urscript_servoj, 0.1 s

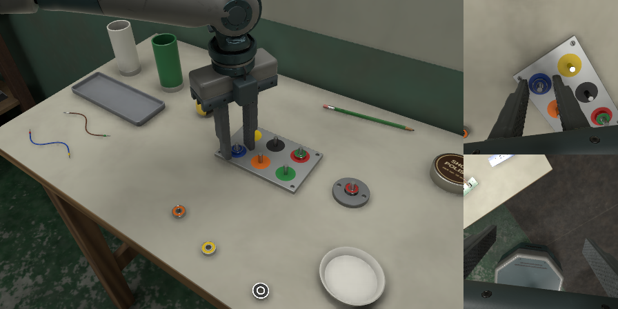R joints 97 6 -82 62 -88 101 -124, 711 4 1016, 0 0 -100, 0 -100 0, 128. L joints 102 72 -119 75 98 -73 106, 556 667 820, 0 0 -100, 97 26 0, 36. Torso joints 644. Camera 453 177 1293, 13 70 -70, 97 -23 -5
servoj([1.6869, 0.1131, -1.4284, 1.0867, -1.5415, 1.7607, -2.1564]) # right
rq_move(0) # right
servoj([1.7726, 1.2609, -2.0822, 1.3163, 1.7136, -1.2779, 1.8527]) # left
rq_move(184) # left
set_torso([0.644])

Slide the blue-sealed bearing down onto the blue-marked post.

servoj([1.7810, 1.2647, -2.0795, 1.3205, 1.7109, -1.2888, 1.8546]) # left
